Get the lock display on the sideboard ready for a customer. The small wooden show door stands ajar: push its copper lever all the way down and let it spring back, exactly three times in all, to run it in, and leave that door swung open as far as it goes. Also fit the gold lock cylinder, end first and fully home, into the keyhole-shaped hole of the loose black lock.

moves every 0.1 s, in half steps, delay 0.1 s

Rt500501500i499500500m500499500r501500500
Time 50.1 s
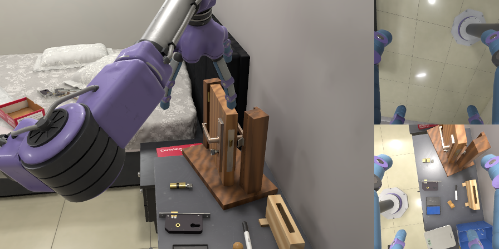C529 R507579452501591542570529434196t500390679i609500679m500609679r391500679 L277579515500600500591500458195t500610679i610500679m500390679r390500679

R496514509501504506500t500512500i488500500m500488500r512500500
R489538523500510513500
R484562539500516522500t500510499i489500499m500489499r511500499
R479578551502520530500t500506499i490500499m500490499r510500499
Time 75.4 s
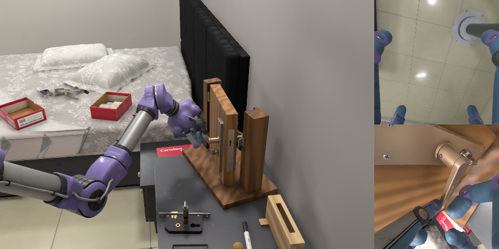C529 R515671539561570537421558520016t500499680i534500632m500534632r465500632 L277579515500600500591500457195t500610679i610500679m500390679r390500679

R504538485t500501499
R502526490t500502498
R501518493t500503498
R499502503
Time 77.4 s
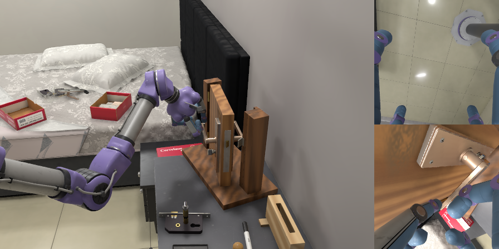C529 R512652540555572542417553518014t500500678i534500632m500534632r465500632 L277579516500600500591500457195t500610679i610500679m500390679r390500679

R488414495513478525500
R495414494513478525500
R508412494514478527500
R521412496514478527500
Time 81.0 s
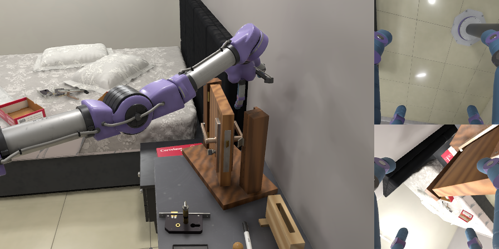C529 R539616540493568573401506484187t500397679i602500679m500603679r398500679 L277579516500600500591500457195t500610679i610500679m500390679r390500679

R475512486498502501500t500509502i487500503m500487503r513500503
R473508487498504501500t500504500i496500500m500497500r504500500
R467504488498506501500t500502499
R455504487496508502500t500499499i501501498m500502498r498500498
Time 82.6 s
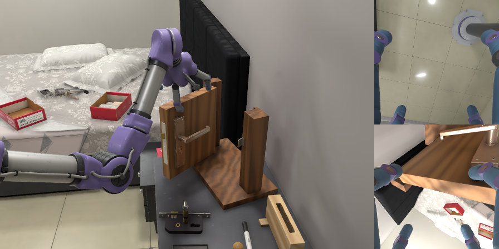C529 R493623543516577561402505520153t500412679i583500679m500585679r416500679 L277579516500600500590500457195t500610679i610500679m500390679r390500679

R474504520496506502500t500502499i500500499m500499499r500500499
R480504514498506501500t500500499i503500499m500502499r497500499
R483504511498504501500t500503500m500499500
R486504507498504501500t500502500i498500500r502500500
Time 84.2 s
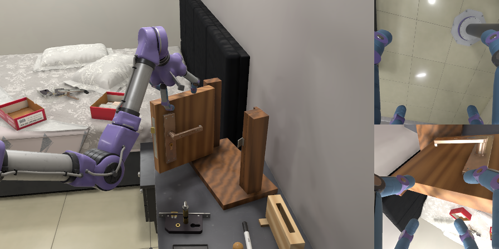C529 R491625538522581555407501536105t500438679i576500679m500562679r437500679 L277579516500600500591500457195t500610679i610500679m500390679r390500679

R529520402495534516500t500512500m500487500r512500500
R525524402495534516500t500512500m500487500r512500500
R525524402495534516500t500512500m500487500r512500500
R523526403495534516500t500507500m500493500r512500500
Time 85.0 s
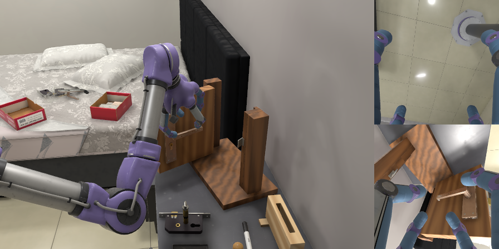C529 R501636497526589538438486577058t500461678i568500678m500538678r461500678 L278579515500600500591500458195t500610679i610500679m500390679r390500679

R500568437496534518500i488500500
R495578446494534519500i488500500
R493584450493534517500i489500500
R491584451495534516500i489500500
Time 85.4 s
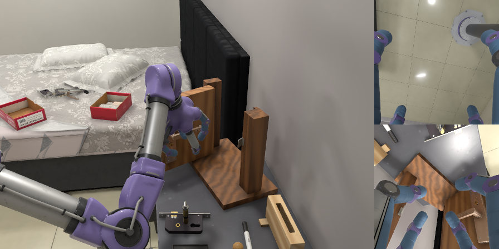C529 R501652483524593528462482591057t500462679i554500679m500538679r461500679 L277579515500600500591500458195t500610679i610500679m500390679r390500679

R491584451497532517500i489500500
R492584453497532517500i489500500
R492586453495534516500t500508497i492500497m500489496r512500496
R492578457495530516500t500501500i496500500m500501500r501500500
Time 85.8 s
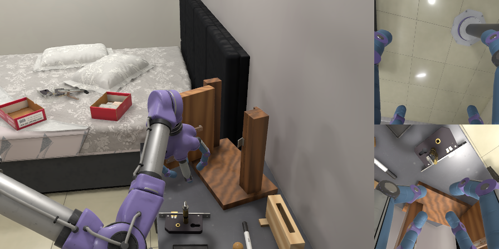C529 R498670473519596520488482598057t500462679i541500679m500538679r461500679 L277579516500600500591500457195t500610679i610500679m500390679r390500679

R493562463497524513500t500498501i498500501m500502501
R495538476497516508500
R497516490
hold
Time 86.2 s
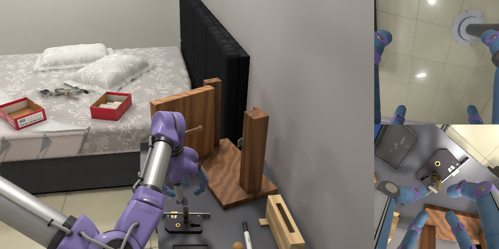C529 R497682466514598516505484598056t500462679i539500679m500538679r463500679 L277579515500600500591500457195t500610679i610500679m500390679r390500679

hold
R500502500
R501514502497498504500
R502528504495498507500
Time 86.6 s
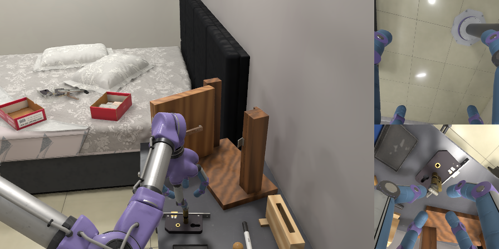C529 R497683466513598515505485599057t500462679i538500679m500538679r463500679 L277579515500600500590500457195t500610679i610500679m500390679r390500679

R502542504494498510500
R504552503492498511500
R502550504492498511500
R500540504493500508500
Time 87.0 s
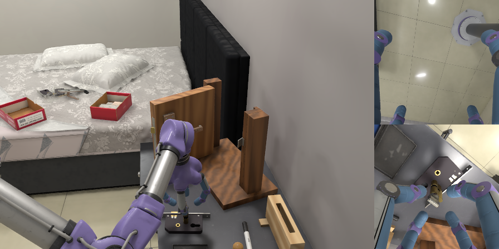C529 R497693467504599510504490599057t500462679i538500679m500538679r463500679 L277579516500600500591500457195t500610679i610500679m500390679r390500679

R501530502494500505500
R501522502496498504500
R501516502
R500510500498500501500
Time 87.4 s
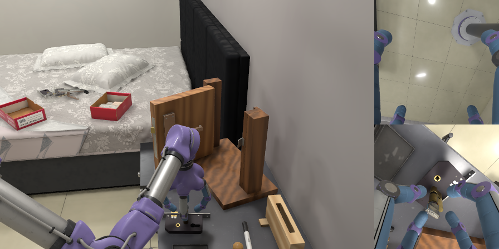C529 R497699467500600506504494600057t500462679i538500679m500538679r463500679 L277579516500600500591500457195t500610679i610500679m500390679r390500679

hold
hold
R500500500t500506500i495500500m500494500r505500500
hold
Rt500506500i494500500m500494500r505500500
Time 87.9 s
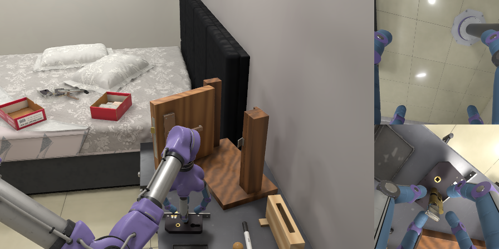C529 R497699467500600506504494600052t500464679i536500679m500536679r464500679 L277579516500600500591500457195t500610679i610500679m500390679r390500679

Rt500506500i494500500m500494500r505500500
Rt500506500i494500500m500494500r505500500
Rt500506500i494500500m500494500r505500500
Rt500506500i494500500m500494500r506500500
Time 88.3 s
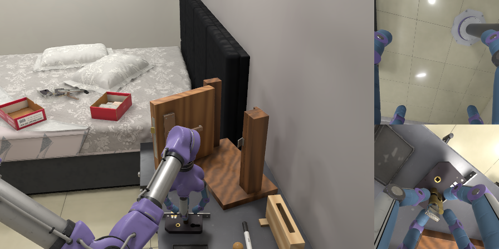C529 R497699467500600506504494600037t500472679i529500679m500529679r470500679 L277579516500600500591500457195t500610679i610500679m500390679r390500679

Rt500506500i494500500m500494500r505500500
Rt500501500i494500500m500494500r506500500
Rt500500499i494500500m500498499r506500500
Ri494500500r506500500
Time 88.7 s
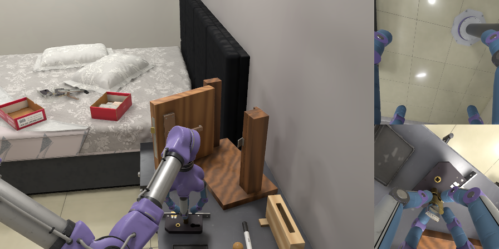C529 R497699467500600506504494600030t500475680i523500680m500524680r476500679 L277579516500600500591500457195t500610679i610500679m500390679r390500679

Ri494500500r506500500
Ri493500499r506500499
Ri493500499r506500499
Ri493500499r506500499
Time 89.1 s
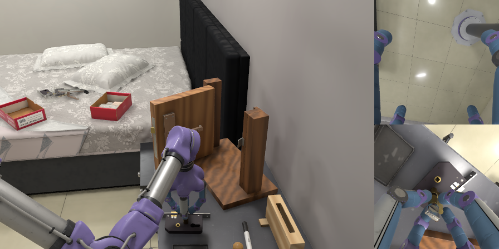C529 R497699467500600506504494600031t500474679i515500679m500525680r483500679 L277579516500600500591500457195t500610679i610500679m500390679r390500679

Ri497500500r501500500
Rt500507497i492500495m500490495r508500495
Rt500512494i484500489m500482491r516500490
Rt500517491i478500485m500477487r522500485
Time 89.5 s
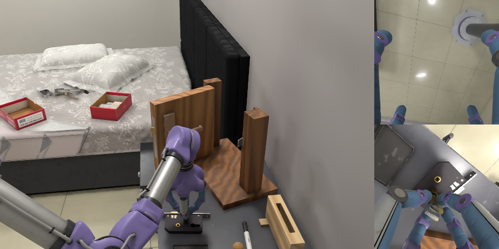C529 R497699467500600506504494600029t500475679i513500679m500523679r485500679 L277579516500600500591500457195t500610679i610500679m500390679r390500679

Ri479500486r521500486
Rt500515492i480500487m500479488r521500487
Rr520500488
hold
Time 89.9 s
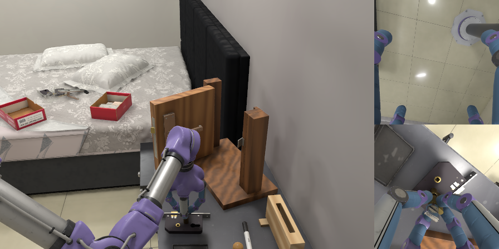C529 R497699467500600506504494600027t500476679i512500678m500522678r486500678 L277579516500600500591500457195t500610679i610500679m500390679r390500679

R502496499500502500500
R504484498499514503500
R507472496499528503500
R517476494501534502500
R523486488501534502500
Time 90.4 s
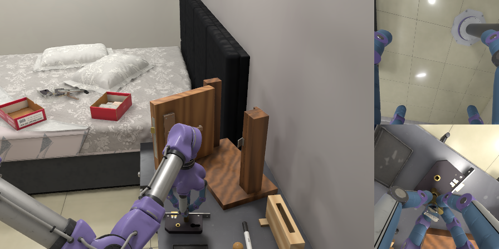C529 R498695466500600506518494598027t500476679i512500678m500522678r486500678 L277579516500600500591500457195t500610679i610500679m500390679r390500679

R529494486499534503500
R529498486499536503500
R520500490499548503500m499479489r520499488
R507500496499560503500
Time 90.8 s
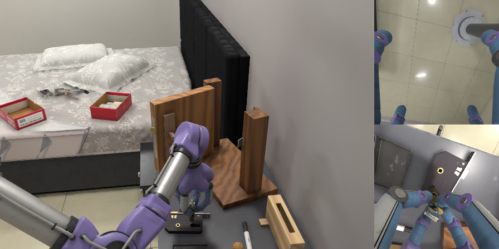C529 R504694463500600506544495590027t500476679i512500678m500522678r486500678 L277579516500600500591500457195t500610679i610500679m500390679r390500679

R500500500501566502500
R500498500501568502500
R500498500500570504500
R498498501500568504500
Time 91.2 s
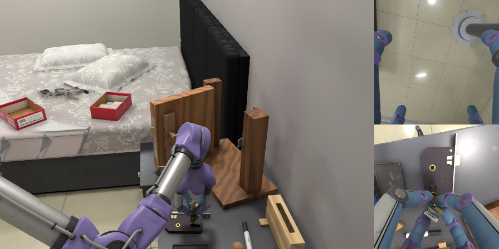C529 R504694463501600506582496557027t500476679i512500678m500522678r486500678 L277579515500600500591500457195t500610679i610500679m500390679r390500679

R498500501500568504500
R500500500500564504500
R504500498496544506500
R505500497492522511500
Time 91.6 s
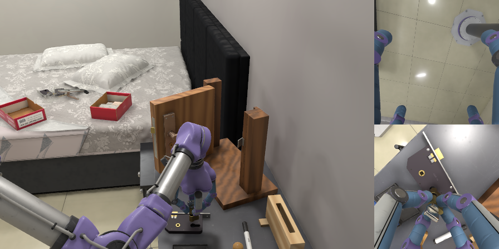C529 R504694463500600505599500513027t500476679i512500678m500522678r486500678 L277579516500600500591500457195t500610679i610500679m500390679r390500679

R508502498487514513500
R509502500486514516500
R507502501487514513500
R506502499489510510500i481499487m498479488r520498487
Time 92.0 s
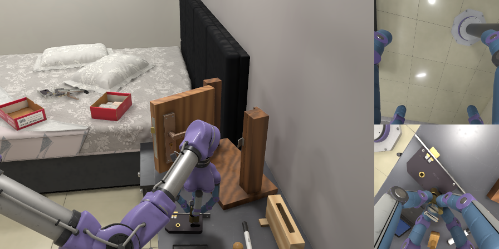C529 R506695462489599497599511500027t500476679i512500678m500522678r486500678 L277579516500600500591500457195t500610679i610500679m500390679r390500679

R504500498494506505500
hold
R500500500
hold
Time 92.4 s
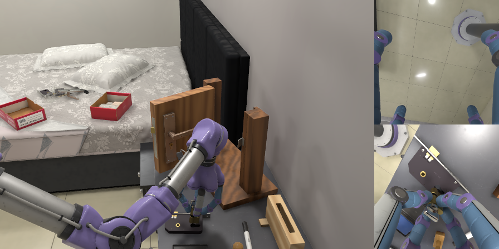C529 R506695462485599494599515496027t500476679i511500678m500522678r486500678 L277579515500600500591500457195t500610679i610500679m500390679r390500679

hold
R500504500498500501500
R501508502
R499510503498498501500
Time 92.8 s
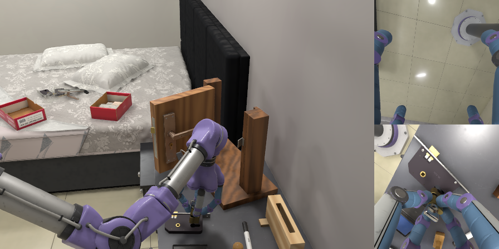C529 R506696462485599493599515496027t500476679i511500678m500522678r486500678 L277579516500600500591500457195t500610679i610500679m500390679r390500679

R500510500
R501510502497498499500
R501510502t500516491i482498488m499480489
R501510502
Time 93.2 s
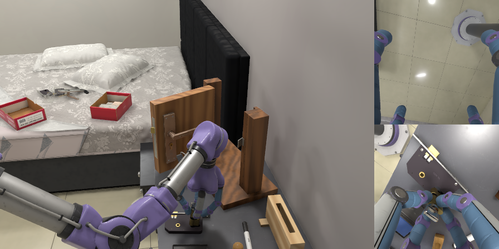C529 R506698463485598492599515497027t500476679i511500678m500522678r486500678 L277579516500600500591500457195t500610679i610500679m500390679r390500679

R501508502
R502506504
R504504504
R506504504503502501500
